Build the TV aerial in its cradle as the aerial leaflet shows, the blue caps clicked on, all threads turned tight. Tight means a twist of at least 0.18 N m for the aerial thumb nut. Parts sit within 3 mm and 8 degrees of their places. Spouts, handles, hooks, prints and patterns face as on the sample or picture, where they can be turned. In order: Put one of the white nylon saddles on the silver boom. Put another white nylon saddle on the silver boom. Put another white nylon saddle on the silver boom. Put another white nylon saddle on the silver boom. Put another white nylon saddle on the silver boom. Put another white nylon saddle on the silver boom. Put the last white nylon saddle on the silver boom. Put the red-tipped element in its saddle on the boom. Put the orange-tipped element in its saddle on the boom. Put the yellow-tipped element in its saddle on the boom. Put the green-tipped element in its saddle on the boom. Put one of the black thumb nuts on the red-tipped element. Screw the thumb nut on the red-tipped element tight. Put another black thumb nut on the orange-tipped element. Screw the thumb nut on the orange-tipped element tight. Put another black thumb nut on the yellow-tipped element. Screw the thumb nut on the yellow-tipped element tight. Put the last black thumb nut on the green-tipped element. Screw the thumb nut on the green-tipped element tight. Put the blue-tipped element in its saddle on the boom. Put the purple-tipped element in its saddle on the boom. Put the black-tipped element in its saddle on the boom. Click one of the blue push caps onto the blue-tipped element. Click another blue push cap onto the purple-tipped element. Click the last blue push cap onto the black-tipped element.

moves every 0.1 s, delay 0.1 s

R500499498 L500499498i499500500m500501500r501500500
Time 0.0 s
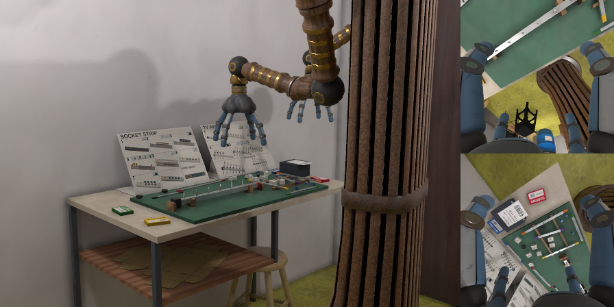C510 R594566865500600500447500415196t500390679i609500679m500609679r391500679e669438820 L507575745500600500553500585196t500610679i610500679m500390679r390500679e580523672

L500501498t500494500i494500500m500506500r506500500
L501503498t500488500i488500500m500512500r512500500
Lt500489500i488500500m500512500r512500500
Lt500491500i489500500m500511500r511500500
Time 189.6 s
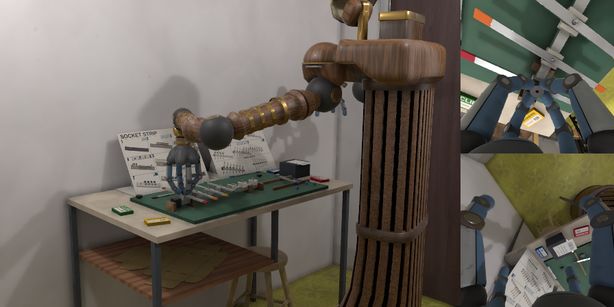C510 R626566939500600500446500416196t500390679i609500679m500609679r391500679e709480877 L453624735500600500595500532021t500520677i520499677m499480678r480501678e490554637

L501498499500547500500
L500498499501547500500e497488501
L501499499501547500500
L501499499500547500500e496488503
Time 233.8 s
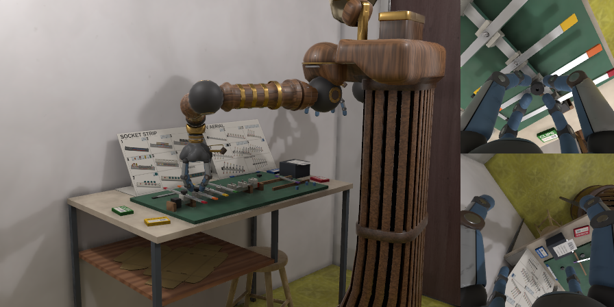C510 R626566939500600500446500416196t500390679i609500679m500609679r391500679e709480877 L465623746500600500580500440037t500529679i528500679m500472679r471500679e481528645

L500501499500453500500t500494500i494500500m500506500r506500500
L500500499500453500500t500488500i488500500m500511500r512500500e500507500
L500500499500461500500t500488500i488500500m500512500r512500500
L501501499501479500500t500498499i496500498m500504498r504500498
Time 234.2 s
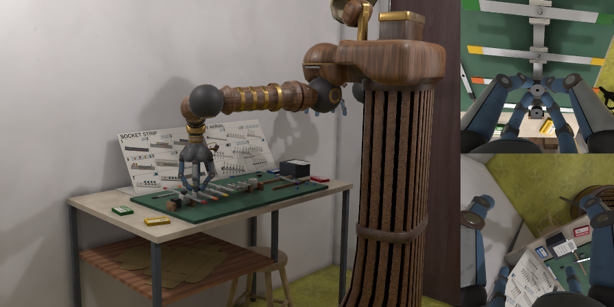C510 R626566939500600500446500416196t500390679i609500679m500609679r391500679e709480877 L465623746500600500600500507024t500522680i522500680m500478680r478500680e482531645

Lt500494494i489500492m500510493r509500493
L500502499500500500500t500488491i482501487m500518488r518500488
Lt500487492i479501487m500520488r519500488
L500499499500507500500i481501489m501518489
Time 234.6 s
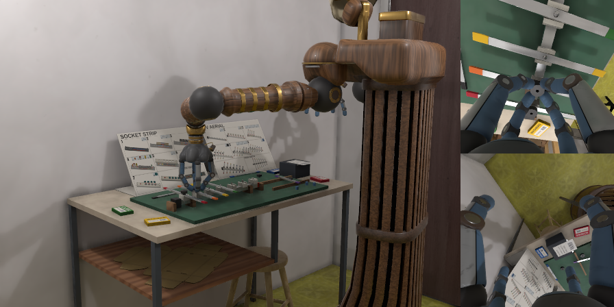C510 R626566939500600500446500416196t500390679i609500679m500609679r391500679e709480877 L465624746500600500598500518022t500521678i520500678m499480678r479500678e482533644

L500499498500522500500e499495501
L500499498500535500500m502517490
L500499499500543500500e498493504
L500499499500546500500
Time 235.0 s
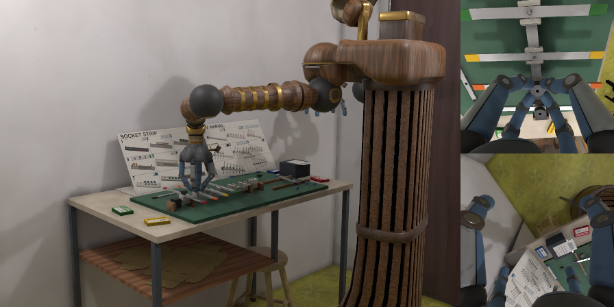C510 R626566939500600500446500416196t500390679i609500679m500609679r391500679e709480877 L465624746500600500598500479021t500521678i520499678m499480677r480501677e482531645

L501499499501547500500e499493501
L501499499501547500500
L500499498500547501500i482503490m503517490r518498490e499494502
L500499498500547501500
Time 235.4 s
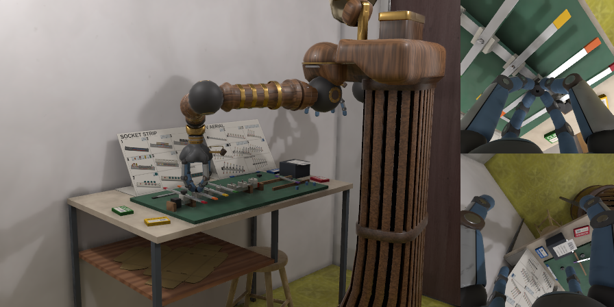C510 R626566939500600500446500416196t500390679i609500679m500609679r391500679e709480877 L465624746500600500560500420021t500521678i520499678m499480677r480501677e481528645

L501499499500547500500e498493505
L500499499500547500500
L500499499500547500500
L500499499500547500500e499496502
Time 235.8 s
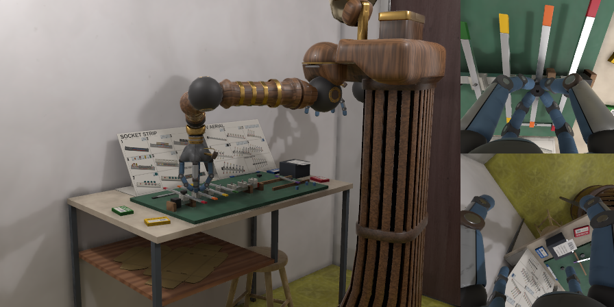C510 R626566939500600500446500416196t500390679i609500679m500609679r391500679e709480877 L465624746500600500492500400021t500521678i520500678m499480677r480501677e481525646

L500499499500547500500
L500499499500547501500e499495502
L500499499501547500500
L501499499500547500500e499494502
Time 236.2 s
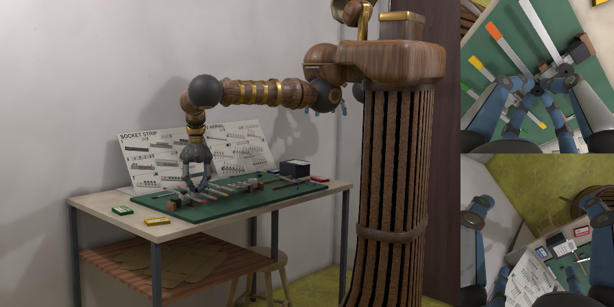C510 R626566939500600500446500416196t500390679i609500679m500609679r391500679e709480877 L465624746500600500428500431021t500521678i520500678m499480677r480501677e481524647

L501499499500547500500i482504489m504517490r518497490
L501499499500548500500e499495502
L500499499500548500500
L501499499500547500500e499496502
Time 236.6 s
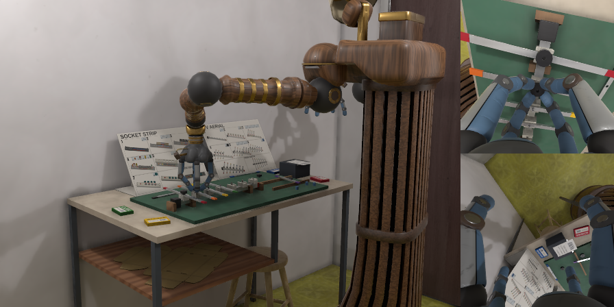C510 R626566939500600500446500416196t500390679i609500679m500609679r391500679e709480877 L465624745500600500401500487021t500521678i520499677m499480677r480501677e481521647

L501498499501544500500
L501499499501541500500i483506490m506517490r518495489e499497503
L500499499500540500500
L500498499500538500500i483509490m508516491r518493490
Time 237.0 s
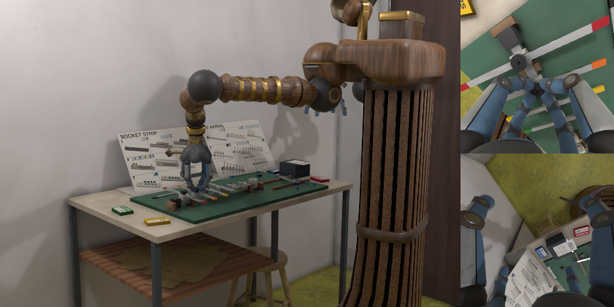C510 R626566939500600500446500416196t500390679i609500679m500609679r391500679e709480877 L465624746500600500414500552020t500520677i519498677m497481677r480503677e481520648

L501498499500528500500
L501499499500516500500i483510490m509517490r517491490e499497503
L501499499500508500500
L501499499500500500500i483512490m511517490r517490490
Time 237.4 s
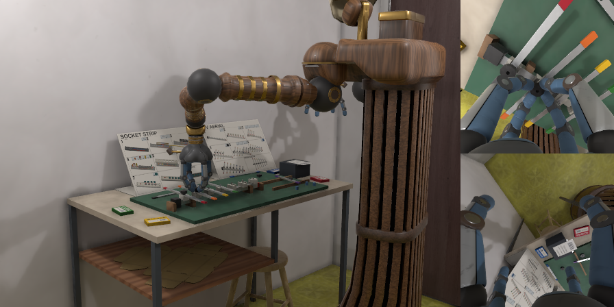C510 R626566939500600500446500416196t500390679i609500679m500609679r391500679e709480877 L465624746500600500443500582020t500520677i519497677m496481677r480504677e480519648

hold
Lt499488493r517489490
hold
Lt499488493i482513489m512517490r517488490
hold
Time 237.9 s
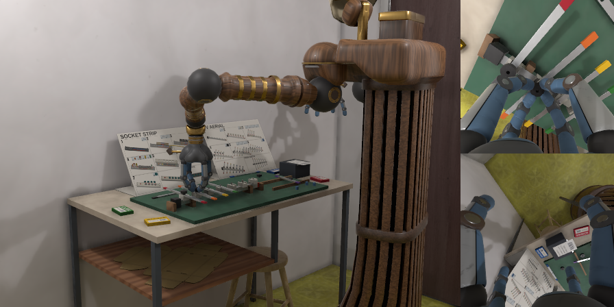C510 R626566939500600500446500416196t500390679i609500679m500609679r391500679e709480877 L465624746500600500442500581020t500520677i520498677m497481677r480503677e480519648

L500499499500506500500
L500499499500514500500
L501499499501514500500
hold
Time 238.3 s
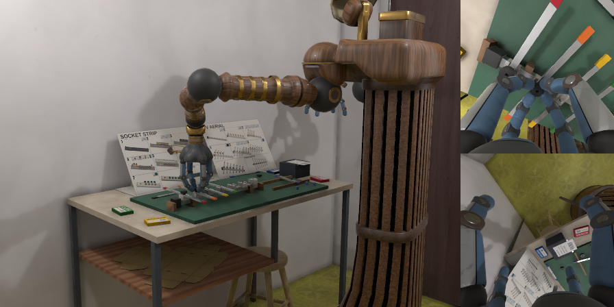C510 R626566939500600500446500416196t500390679i609500679m500609679r391500679e709480877 L465624746500600500451500587020t500520677i520500677m498480677r480502677e480519648

Lt499488493m512517490r517488490
hold
hold
hold
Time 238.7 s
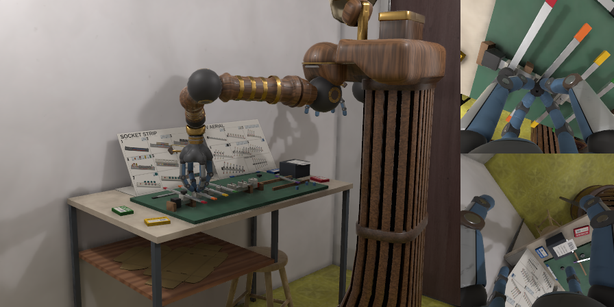C510 R626566939500600500446500416196t500390679i609500679m500609679r391500679e709480877 L465624746500600500453500588020t500520677i520500677m499480677r480501677e480519648

Lt499491495i487507493m507512493r512493493
Lt500497498i496502498m502504498r504498498
L500499499t500501500i501500500m500499500r499500500
Lt500501500m500499500r499500500
Lt500502500i502501500m501498500r498499500
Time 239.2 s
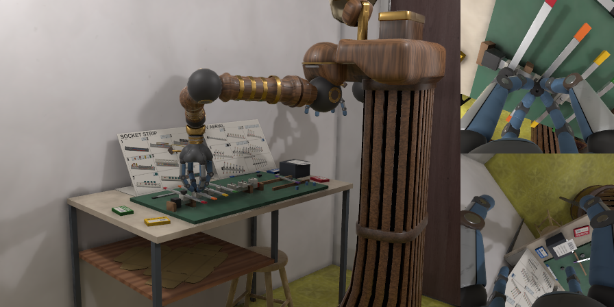C510 R626566939500600500446500416196t500390679i609500679m500609679r391500679e709480877 L465624746500600500453500589023t500521677i521499678m498479677r479501677e480519648

Lt500502500i502501500m501498500r498499500
Lt500507500i507501500m501493500r493499500
Lt500507501i508501501m501492501r492500501
Lt500506501r493500501
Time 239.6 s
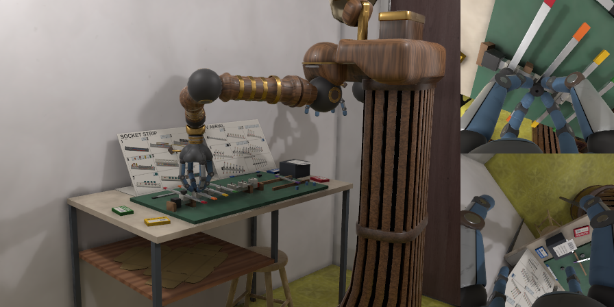C510 R626566939500600500446500416196t500390679i609500679m500609679r391500679e709480877 L465624746500600500454500589027t500524678i523499678m499477678r477501677e480519648

Lt500503501m501496501
Li502500500
Lt500501500r499500500
Lt500501500i501500500
Lm500499500
hold
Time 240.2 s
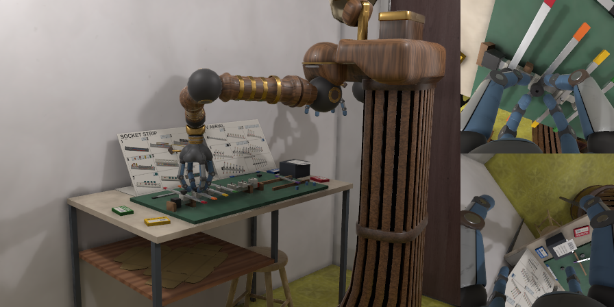C510 R626566939500600500446500416196t500390679i609500679m500609679r391500679e709480877 L465624746500600500454500589044t500532679i531500679m500469679r469500678e480519648

hold
L501499499500494500500
L501496499500488500500
L501488499500490500500
L502480502500494500500t500498500i498500500m500502500r502500500e500488502
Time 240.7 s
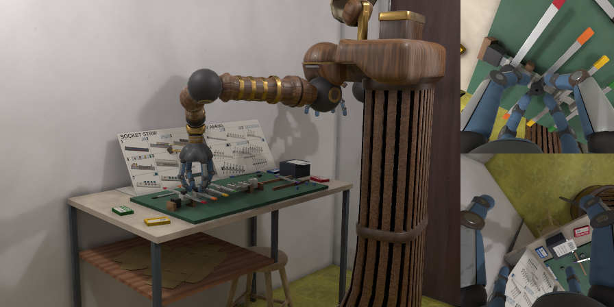C510 R626566939500600500446500416196t500390679i609500679m500609679r391500679e709480877 L465623746500600500446500584044t500532679i531500679m500468679r469500678e480519648

L509475515500492500500t500497499i496500499m500504499r504500499e495486516
L519475530500487500500t500488495i482500492m500518492r517500492e490488528
L524482540500485500500t500499500i499500500m500501500r500499500e487491537
L527489545500484500500t500492496i488500494m500512494r512500494e486495544
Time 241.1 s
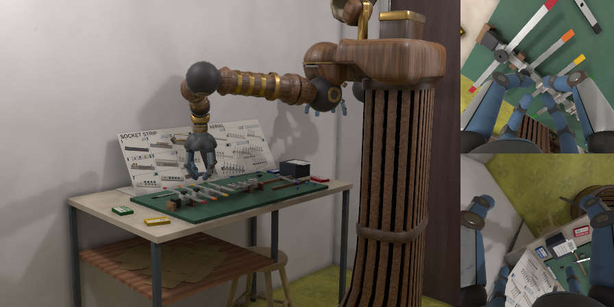C510 R626566939500600500446500416196t500390679i609500679m500609679r391500679e709480877 L469614753500600500435500576033t500527677i525500677m500474677r475500676e479514653

L528494547500483500500t500504503i507500504m500493504r493500504e486500548
L528497546500483500500t500497499i495500498m500505498r505500498e487505549
L528499545500483500500t500490495i486500493m500514493r514500493e490504552
L528500545501483500500t500503502i505500503m500495503r495500503e493504553
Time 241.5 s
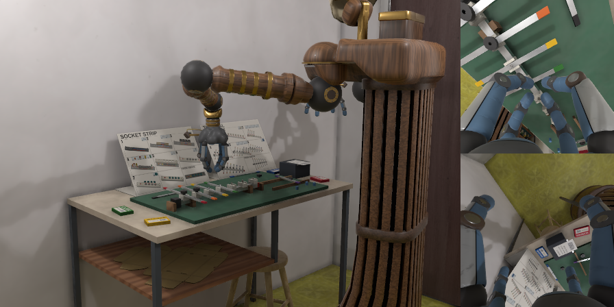C510 R626566940500600500446500416196t500390679i609500679m500609679r391500679e709480877 L482610776500600500416500554025t500523676i521500675m500479675r479500675e473513673

L528499546501483500500e495505552
L528499546501484500500e498505553
L528500546501484500500i506500502e501506554
L528499546501483500500e504506554
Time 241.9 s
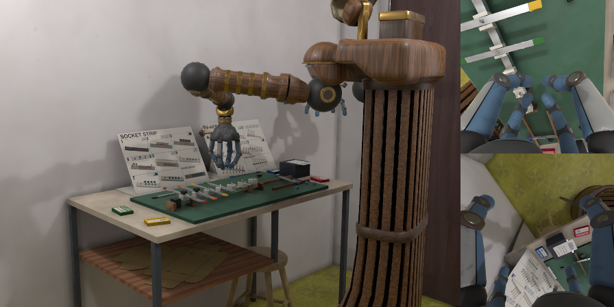C510 R626566939500600500446500416196t500390679i609500679m500609679r391500679e709480877 L494611798500600500405500531034t500527679i526500679m500474679r473500678e470514696

L528499545501483500500e506506552
L527499545501483500500e509507552
L527499546501483500500e512505552
L528499546501484500500e515506552
